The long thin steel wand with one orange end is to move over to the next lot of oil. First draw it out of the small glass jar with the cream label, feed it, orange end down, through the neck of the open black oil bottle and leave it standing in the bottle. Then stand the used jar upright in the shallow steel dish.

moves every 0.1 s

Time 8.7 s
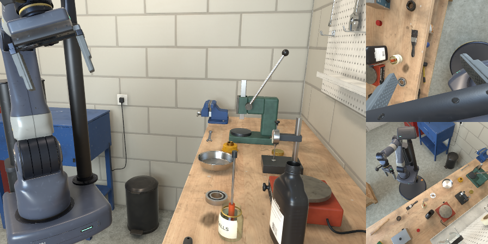C515 R439518395534592480408528472110e375494472

R500500499500500500460
R503502497499500500460
R508504493498499501460
R517509487497498501460
R528514481495497502460
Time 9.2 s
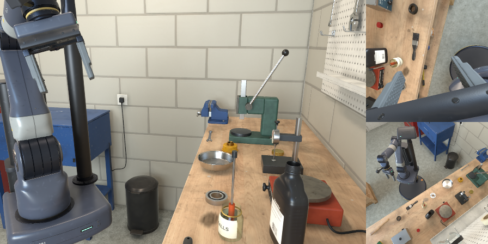C515 R442520392533592478408526470083e375493469

R536518480492496502468
R542520482491495502500
R545520487490493501500
R548520491490492500500
R547519498490491500500
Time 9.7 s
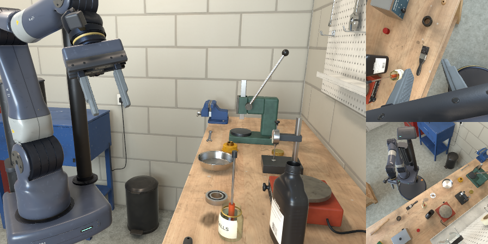C515 R468532383533588465412515455051e380489454

R547519502490490499500
R547518507491490498500
R548518512491489498500
R546517517492488498500
R545517522492487497500
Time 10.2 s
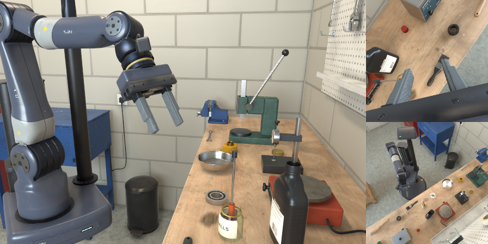C515 R494542388542581459424507436051e390487444

R542516525493487497500
R540517529493487497500
R537516532494487496500
R535516536495486496500
R532516537495486496500
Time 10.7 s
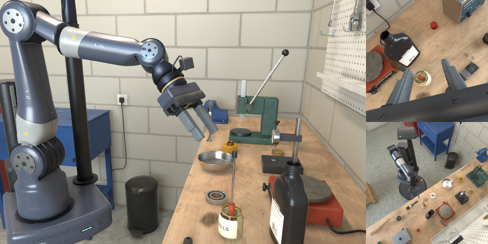C515 R516551405556573462442502418051e401487441

R527514535496487497500
R520511530497489498500
R513507521499493498500
R506504511500496498500
hold
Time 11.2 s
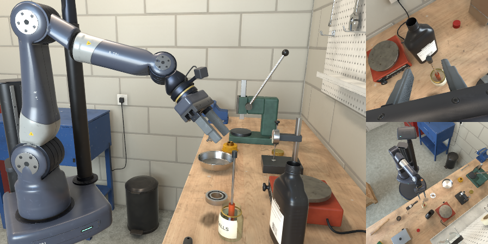C515 R524556417564569467455500411051e407488441

hold
R498499499500500500500
hold
R500500499500500500482
R502502498
R504505496
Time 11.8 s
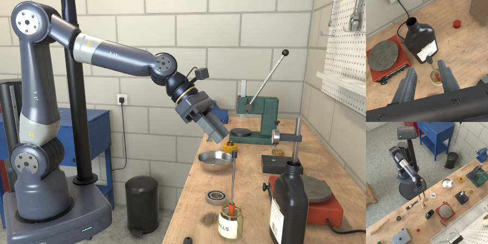C515 R525557416564569467455500411034e408488441

R508509494
R512512492
R514514490
R513512491
R509509493
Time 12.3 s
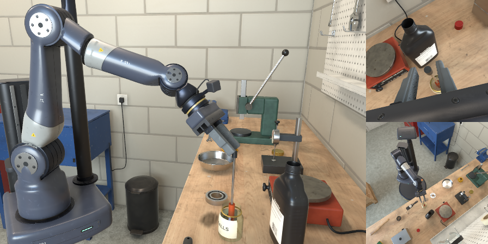C515 R532564412564570467455500411033e416489440

R505505496
R502502498
hold
hold
R498499500500500500468
hold
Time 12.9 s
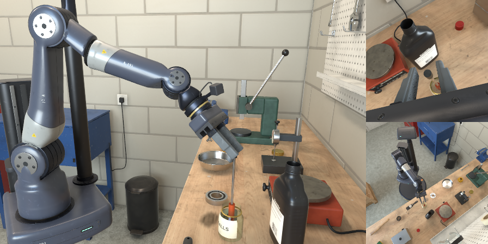C515 R533565411564570467455500411031e419490440

hold
R499499499
hold
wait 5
R498499500
R498498499
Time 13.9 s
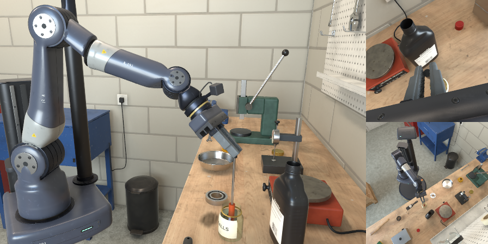C515 R533565411564570467455500411012e419490440

R498498499
hold
hold
hold
R499497500
R499490500e499491500
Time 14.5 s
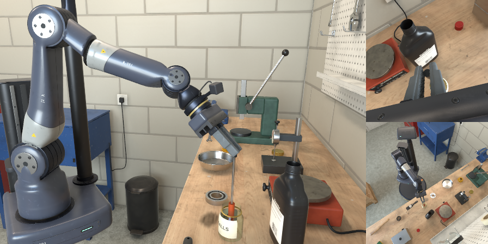C515 R533564411564570467455500411012e418490440

R498482500e499482500
R498476500e499478500
R499474499e498479500
R499476499e499479500
R499479500e500479500
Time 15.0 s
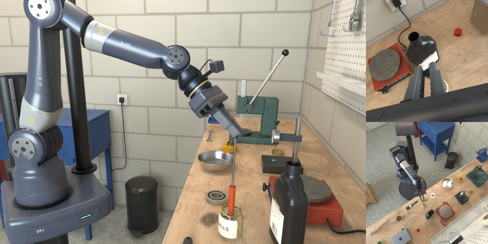C515 R533551411564570467455500411012e418479440

R499480500e500480500
R499483500e501480500
R498490499e502484500
hold
hold
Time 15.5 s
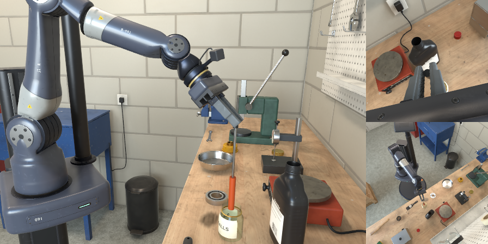C515 R533546411564570467455500411012e418470440

hold
hold
R499494500
R499488500
R499479500
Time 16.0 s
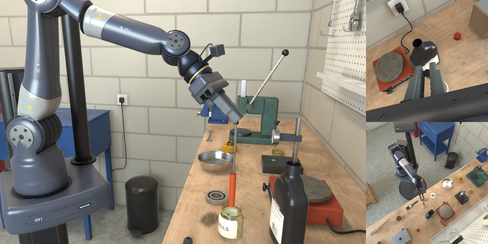C515 R533544411564570467455500411012e417470440

R499471499
R501463499
R503458498
R506455498
R509454497
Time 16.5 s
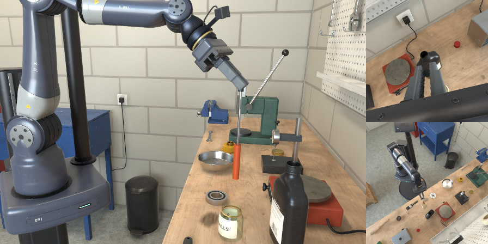C515 R535521411564570468455500411012e414470440

R514456496
R518462495500499499500
R521470495
R522478494499499500500
R518487495
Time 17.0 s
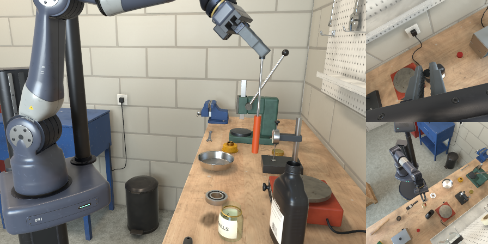C515 R546505408564570468456499410012e424472438

R511493497
R504496499
hold
hold
R503499498
R510499496
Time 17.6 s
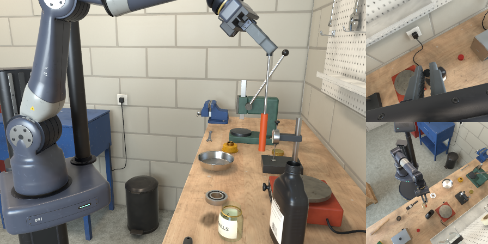C515 R549504408564570468456499410012e428474438

R521500493
R529500491
R531500490
R527500491501500499500
R517504494
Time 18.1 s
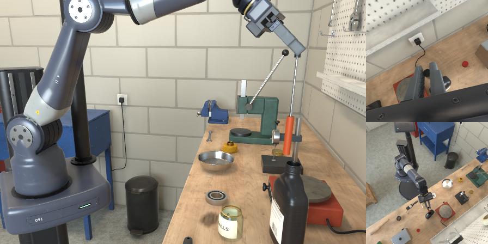C515 R562504404564570469456499410012e444482435

R509508497
R502510499
R499512500
R498514500
R498518500
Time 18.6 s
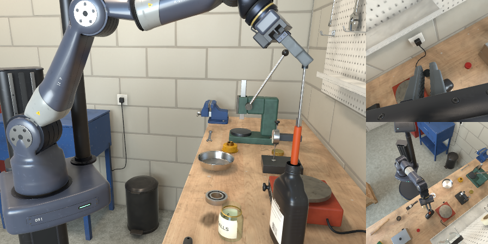C515 R566511402565570469456500410012e446483434

R498523500
R498529500
R498532500
R498532501
R498535501
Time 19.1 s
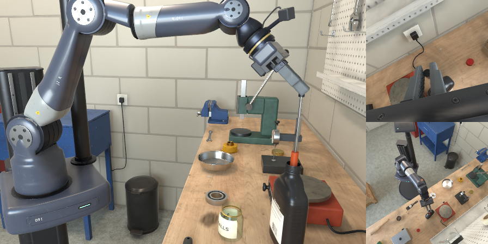C515 R566525402565570469456500410012e445482434

R498537500
R498543500
R499546500
R499546500
R498544500
